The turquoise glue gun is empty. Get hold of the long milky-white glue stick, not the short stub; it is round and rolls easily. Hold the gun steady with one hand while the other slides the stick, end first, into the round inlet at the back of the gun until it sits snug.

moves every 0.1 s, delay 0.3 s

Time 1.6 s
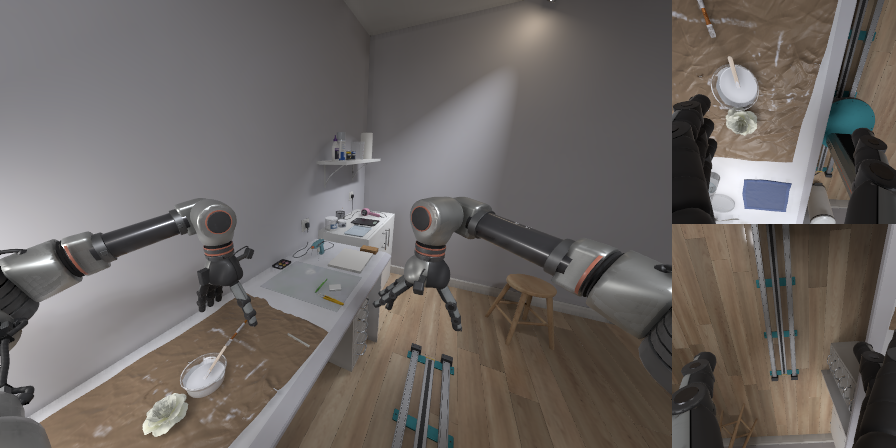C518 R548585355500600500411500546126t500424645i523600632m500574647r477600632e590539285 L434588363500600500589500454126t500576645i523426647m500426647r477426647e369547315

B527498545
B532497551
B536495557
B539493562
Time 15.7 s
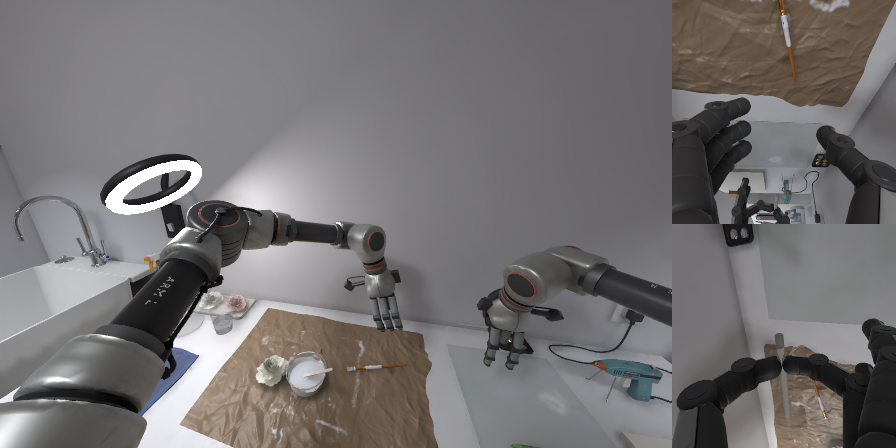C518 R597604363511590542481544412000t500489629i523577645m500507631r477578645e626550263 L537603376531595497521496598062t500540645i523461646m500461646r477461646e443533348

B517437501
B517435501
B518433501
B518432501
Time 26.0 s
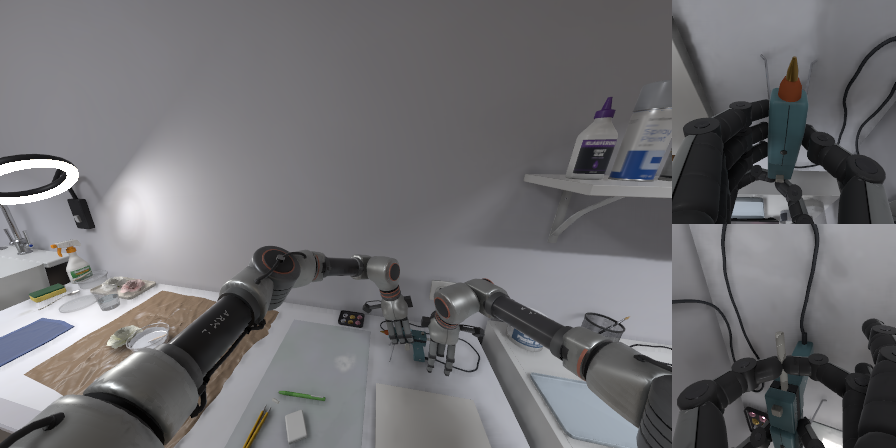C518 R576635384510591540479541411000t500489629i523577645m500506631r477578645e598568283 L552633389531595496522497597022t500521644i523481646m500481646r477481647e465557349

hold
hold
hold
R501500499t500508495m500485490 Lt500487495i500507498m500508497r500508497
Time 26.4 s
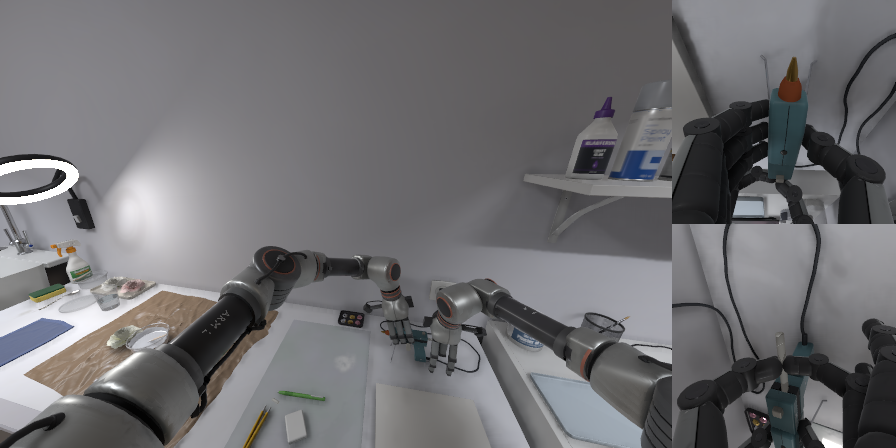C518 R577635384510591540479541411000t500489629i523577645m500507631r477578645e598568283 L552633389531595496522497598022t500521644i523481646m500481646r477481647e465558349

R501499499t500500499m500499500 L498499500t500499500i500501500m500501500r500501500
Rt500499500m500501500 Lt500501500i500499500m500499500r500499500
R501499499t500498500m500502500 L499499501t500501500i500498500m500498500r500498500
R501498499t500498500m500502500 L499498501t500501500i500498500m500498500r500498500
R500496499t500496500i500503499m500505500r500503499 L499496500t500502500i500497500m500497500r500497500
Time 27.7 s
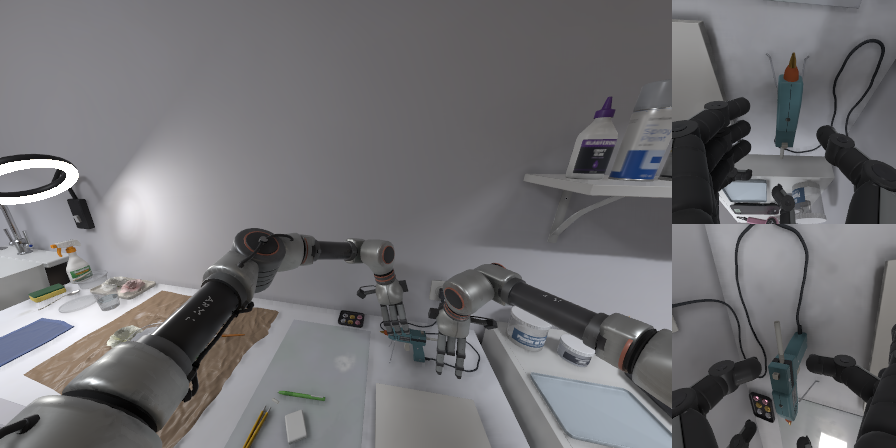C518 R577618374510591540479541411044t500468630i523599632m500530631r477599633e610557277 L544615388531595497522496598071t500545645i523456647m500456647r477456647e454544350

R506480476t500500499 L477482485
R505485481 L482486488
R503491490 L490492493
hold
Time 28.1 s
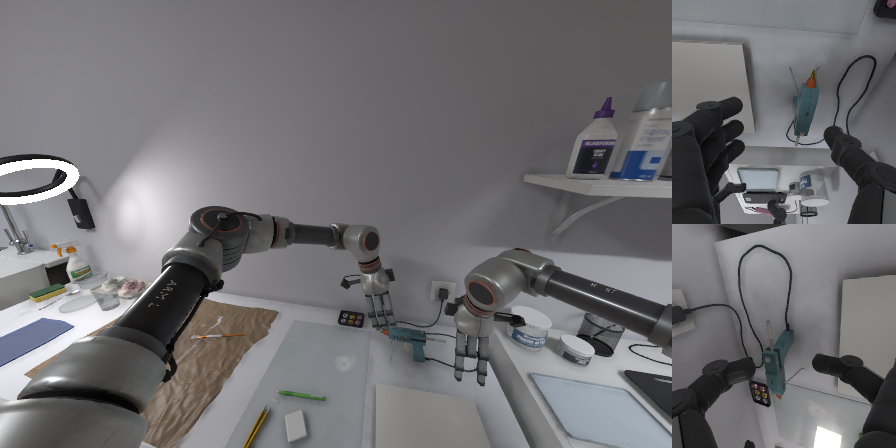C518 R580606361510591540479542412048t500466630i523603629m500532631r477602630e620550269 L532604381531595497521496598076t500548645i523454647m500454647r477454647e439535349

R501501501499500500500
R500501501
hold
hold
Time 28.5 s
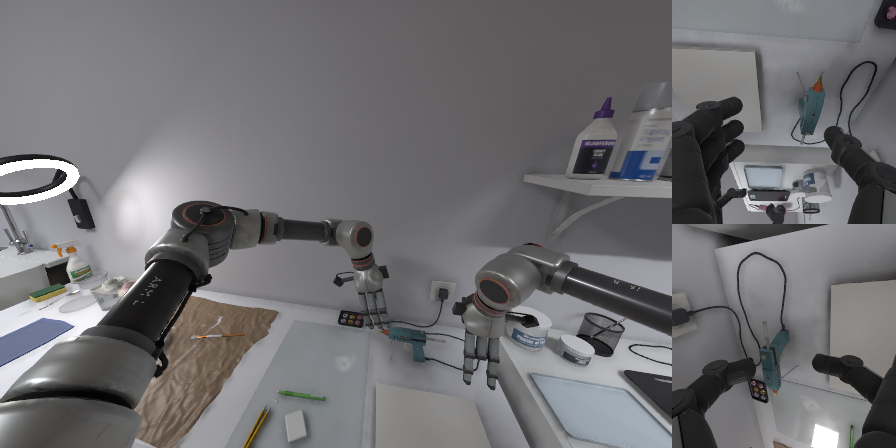C518 R581604359510591540479541411047t500467629i523603629m500532631r477602630e622549267 L529602379531595496521497598076t500548645i523454647m500454647r477454647e436533348

hold
R500500500
hold
hold
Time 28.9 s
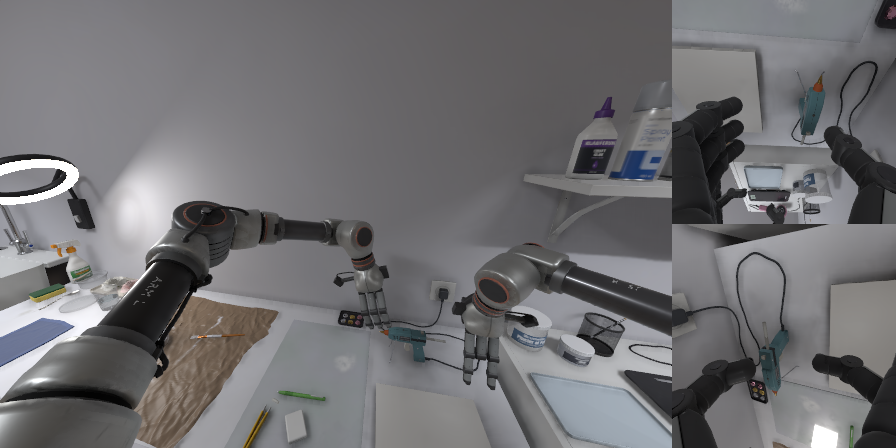C518 R580604359510591539479541411047t500467629i523603629m500532631r477602630e622549267 L529602379531595496522497598076t500548645i523454647m500454647r477454647e436533348

hold
hold
hold
hold
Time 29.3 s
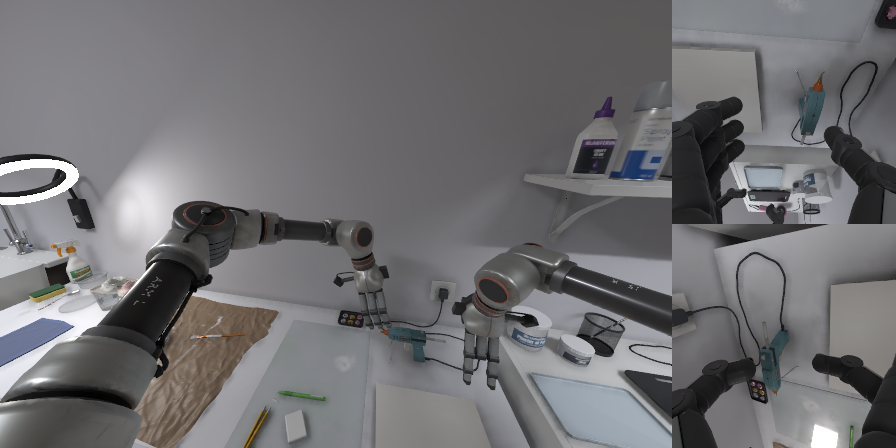C518 R580604359510591539479541411047t500467629i523603629m500532631r477602630e622549267 L529602379531595496522497598076t500548645i523454647m500454647r477454647e436533348

hold
hold
hold
hold
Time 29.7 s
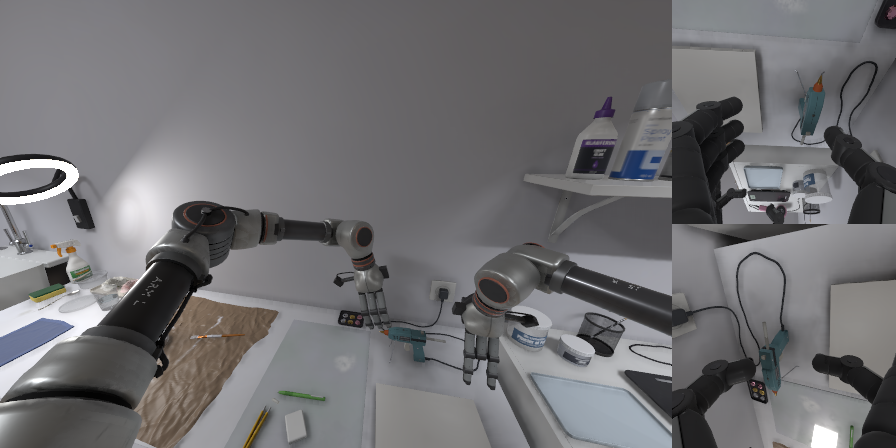C518 R580604359510591539479541411047t500467629i523603629m500532631r477602630e622549267 L529602379531595496522497598076t500548645i523454647m500454647r477454647e436533348

done
